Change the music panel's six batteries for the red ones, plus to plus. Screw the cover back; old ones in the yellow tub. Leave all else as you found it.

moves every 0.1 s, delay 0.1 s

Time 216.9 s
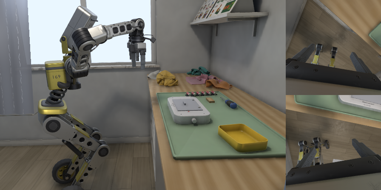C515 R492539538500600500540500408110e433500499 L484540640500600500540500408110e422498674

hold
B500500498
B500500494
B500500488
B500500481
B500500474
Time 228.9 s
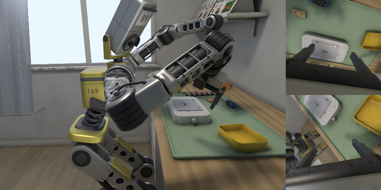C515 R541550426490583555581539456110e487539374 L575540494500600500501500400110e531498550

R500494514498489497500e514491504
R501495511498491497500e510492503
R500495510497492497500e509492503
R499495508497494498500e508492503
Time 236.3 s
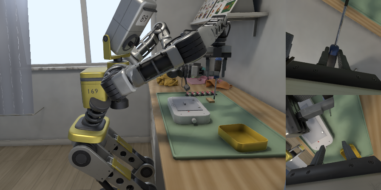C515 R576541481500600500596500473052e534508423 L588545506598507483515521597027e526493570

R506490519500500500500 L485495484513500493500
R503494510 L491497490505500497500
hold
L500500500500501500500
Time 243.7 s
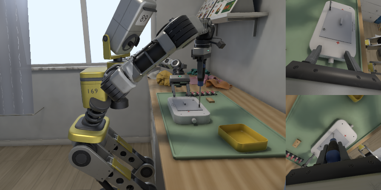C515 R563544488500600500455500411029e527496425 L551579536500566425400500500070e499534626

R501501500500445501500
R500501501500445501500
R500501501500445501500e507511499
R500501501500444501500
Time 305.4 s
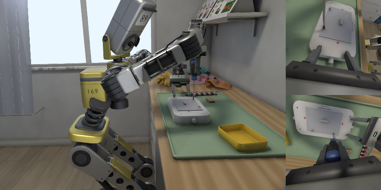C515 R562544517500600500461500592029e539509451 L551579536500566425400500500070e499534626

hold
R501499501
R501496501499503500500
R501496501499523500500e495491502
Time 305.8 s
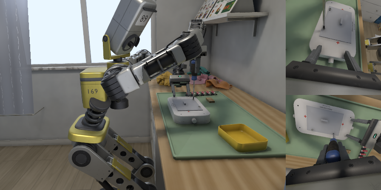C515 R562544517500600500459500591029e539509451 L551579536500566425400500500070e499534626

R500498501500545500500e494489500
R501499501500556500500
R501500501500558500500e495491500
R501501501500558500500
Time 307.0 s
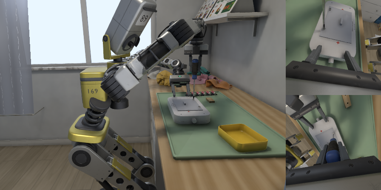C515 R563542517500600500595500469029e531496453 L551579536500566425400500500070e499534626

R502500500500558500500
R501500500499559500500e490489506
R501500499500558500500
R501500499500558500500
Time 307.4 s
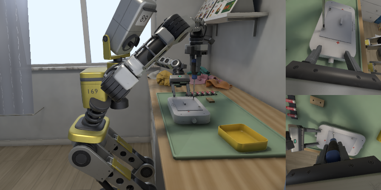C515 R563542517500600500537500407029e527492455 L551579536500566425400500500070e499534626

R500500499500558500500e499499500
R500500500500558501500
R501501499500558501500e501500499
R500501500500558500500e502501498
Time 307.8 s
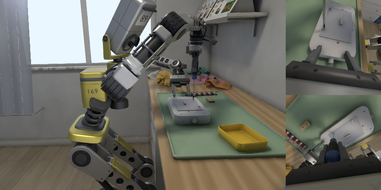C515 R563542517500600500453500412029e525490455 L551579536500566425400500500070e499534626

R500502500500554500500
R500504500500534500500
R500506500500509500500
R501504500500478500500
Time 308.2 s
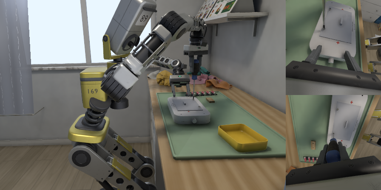C515 R563543516500600500406500465029e525490455 L551579536500566425400500500070e499534626

R502503500500454500500
R502503501500443500500
R502503501500441500500e510512497
R502503501500441500500
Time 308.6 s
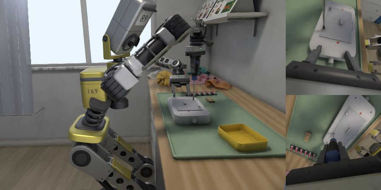C515 R563544517500600500447500415029e530495453 L551579536500566425400500500070e499534626

R501503501500441500500e509511497
R501503501500441500500e506507499
R501503501500440500500
R501503501500440500500e507510499
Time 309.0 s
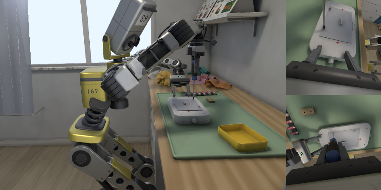C515 R563544517500600500519500402029e532498452 L551579536500566425400500500070e499534626

R501503500500441501500
R500503501500441500500
R500503500500441500500e507510499
R500503500500440500500
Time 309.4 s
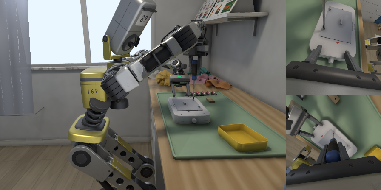C515 R562544517500600500588500452029e535502452 L551579536500566425400500500070e499534626

R500503500500440500500e506509500
R500503500499441500500
R500503500499441500500
R501503500500440500500e505509500
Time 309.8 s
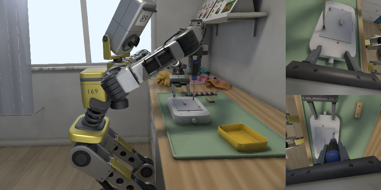C515 R562544517500600500593500536029e537506452 L551579536500566425400500500070e499534626

R501503499500440500500
R501503499500441500500e503504499
R501503499500441500500e501500500
R501503499500441500500
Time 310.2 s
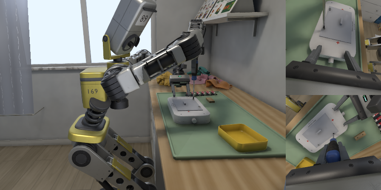C515 R562543517500600500532500595029e539509452 L551579536500566425400500500070e499534626

R501503499500444500500e501502499
R501503500500464500500
hold
hold
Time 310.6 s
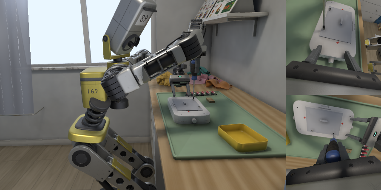C515 R562543517500600500460500591029e539509451 L551579536500566425400500500070e499534626

hold
R501499500
R501496500500503501500
R501496501500523500500
R501498501499545500500e495491501
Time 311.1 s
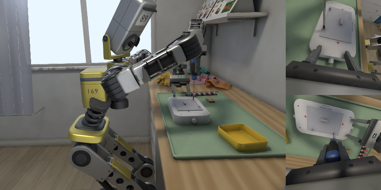C515 R562543517500600500461500592029e539509452 L551579536500566425400500500070e499534626

R501500501499556500500
R501500501500558500500e495490501
R501500501500558500500
R501500501500558500500e494490501
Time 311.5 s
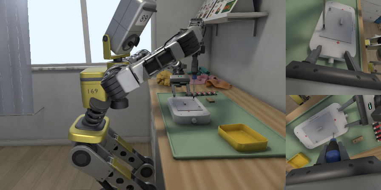C515 R562542517500600500535500594029e537505452 L551579536500566425400500500070e499534626

R501500501500558500500
R501500501500558500500e493490501
R501500500500558501500
R502500500500558501500e493490502
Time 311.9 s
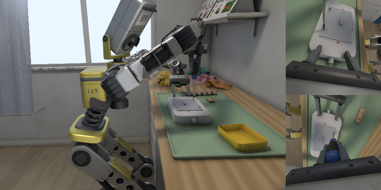C515 R562542517500600500594500533029e534501452 L551579536500566425400500500070e499534626

R502501500500558500500
R501500501500558500500e491489503
R501500500500558500500
R501500500500559500500e491489504
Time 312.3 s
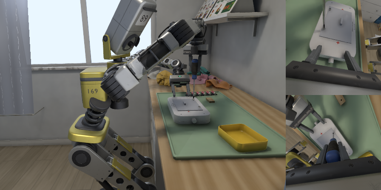C515 R563542517500600500586500449029e531497453 L551579536500566425400500500070e499534626

R501500500500558500500
R501500499500558501500e490489505
R501501499500558501500
R501500499499558500500e495495502
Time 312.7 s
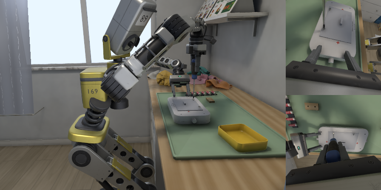C515 R563542517500600500516500401029e527492455 L551579536500566425400500500070e499534626

R500500500499558500500e500499499
R500500500500558500500
R500501499500558500500e499499499
R500502500500554500500e500501498
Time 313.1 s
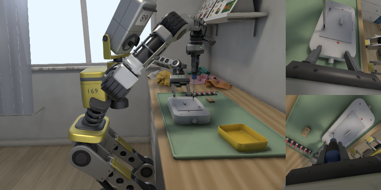C515 R563542517500600500435500424029e525490455 L551579536500566425400500500070e499533626

R501505500500534500500
R501506500500509500500e505505496
R501504500500479500500e509509495
R501503500500456500500e510511495
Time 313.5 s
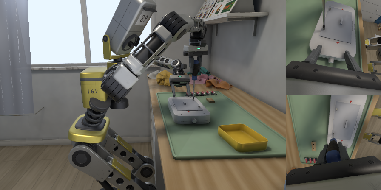C515 R563543517500600500406500465029e526491455 L551579536500566425400500500070e499534626

R501503501500446500500
R501503501500443501500
R502503501500443501500e509511498
R501503501500443501500e505506499
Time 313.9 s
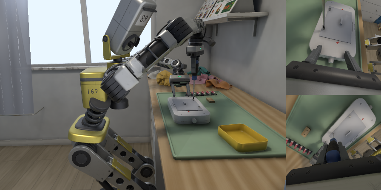C515 R563543517500600500453500412029e531496453 L551579536500566425400500500070e499534626

R501503501500443500500
R500503501500443500500e507509498
R501503500500443501500
R500503500500443500500
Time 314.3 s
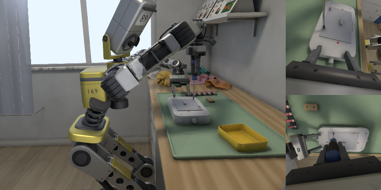C515 R563543517500600500534500406029e533499452 L551579536500566425400500500070e499534626

R500503500500443500500e506510499
R500503500499443500500
R500503501499443500500e505509501
R500503500499443500500
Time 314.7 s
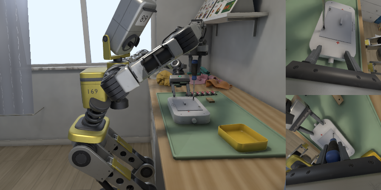C515 R562543517500600500596500472029e536504452 L551579536500566425400500500070e499534626

R500503500500443500500
R501503500500443500500e505508500
R501503500499443500500
R500503500499443500500
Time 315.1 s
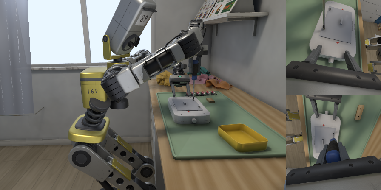C515 R562543517500600501590500543029e538507452 L551579536500566425400500500070e499534626

R500503499500443500500e501502498
R501503499500443500500e499498498
R501503499500443500500
R501503500499443500500e501502500
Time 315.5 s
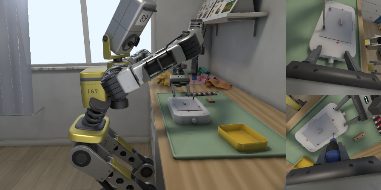C515 R562543517500600501528499596029e539508451 L551579536500566425400500500070e499534626

R501503500500444500500e499498500
R501503500500447500500
R501503499500466500500
hold
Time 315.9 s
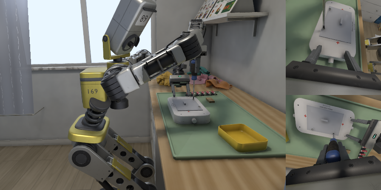C515 R562543517500600500450500587029e539509451 L551579536500566425400500500070e499534626

R501503500499497500500
hold
hold
R501497500
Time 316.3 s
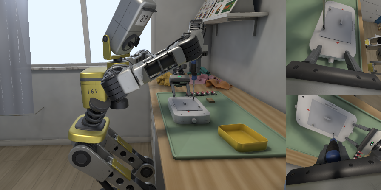C515 R562543517500600500441500581029e539510452 L551579536500566425400500500070e499534626

R501492500
R501488500
R501489500500501500500 L499505501501500500480
R504494497500509500500e496491499 L500494504
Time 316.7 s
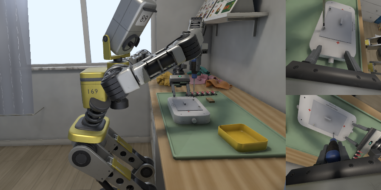C515 R562540517500600500441500581029e538509453 L551579536500566425400500500070e499534626

R508498494500519500500e493486496 L501479503
R511499491500531500500e494488495 L507464486501500499500
R511499490500540500500e496493495 L511461468502501495500
R512499489500546500500e497495496 L513471465505505481500
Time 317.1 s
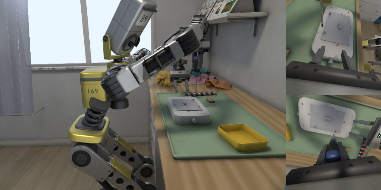C515 R565539514500600500465500594029e536504452 L552571535500567425400500500050e500531626

R512499490500549500500e497496496 L512482473508508467500
R511499491500550500500e497495497 L511487480510509460500
R510500491500550500500e497495498 L511489483513509459500
R510500491500550500500e497496498 L510490485515510460500
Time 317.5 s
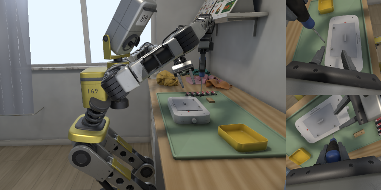C515 R570538510500600500535500593029e535502450 L558561522522571433409540512050e507521620

R511500491500551500500e497496499 L510490487517510461500
R511499491499551500500e498496500 L510490488519509462500
R511499490499550500500e498496500 L510490488520508463500
R511500490500547500500e498497500 L510489488522507463500
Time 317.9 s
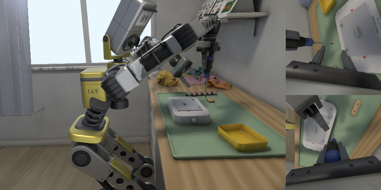C515 R575538506500600500590500543029e534500450 L562557516553566447448575540050e510510613

R512500490500542500500e498498501 L509488488524506463500
R510499491500533500500 L509486487525504464500
R507499494500522500500 L509486487526503465500
R504500496500511500500 L508486486527502467500
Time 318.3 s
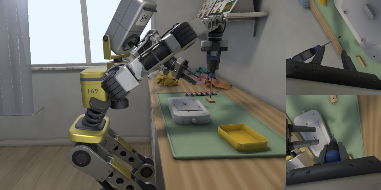C515 R580538502500600500598500479029e533499450 L567551510582543464498566575050e519498594

L509485486529500468500
L513485486530497468500
R500500500 L517487486528496470500
R501500500500500500500 L522491488522496477500
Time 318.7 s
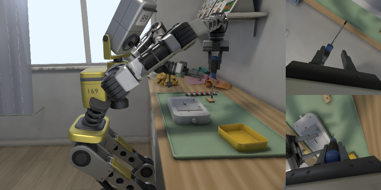C515 R581538501499600500596501473029e533500450 L571546505596518476518528594050e523491574

L525494491514497486500
L523498494506498494500e502502486
L518500496e502502495
L510500498500500500500
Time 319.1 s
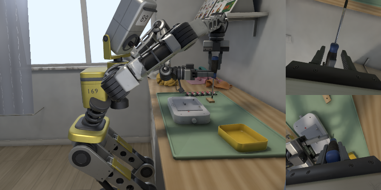C515 R581538501499600500596501473029e533500450 L581543501599500483517500599050e525490560

L503500500500500500460
L500500501500500500460
L499500500500500500460
L500500500500500500490
